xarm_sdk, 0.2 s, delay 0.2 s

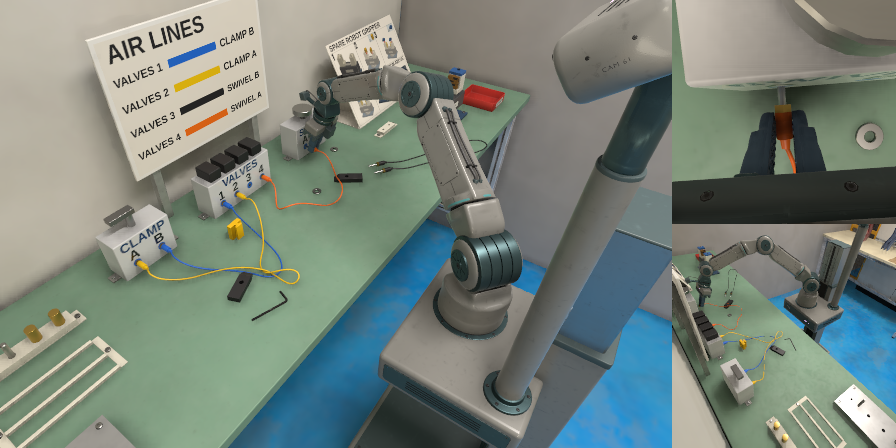R 715 -285 45, 34 -1 -94, -1 -100 1, 13. Base. Camera -54 691 810, 43 -61 -66, -82 -57 0
arm.set_servo_cartesian([714.5, -284.5, 44.9, 179.6, -20.0, -0.6])
arm.set_gripper_position(102)
base.move(0.0, 0.0, 0.0)

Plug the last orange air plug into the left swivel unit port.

arm.set_servo_cartesian([739.1, -283.7, 46.1, 179.6, -20.7, -0.5])
arm.set_gripper_position(4)
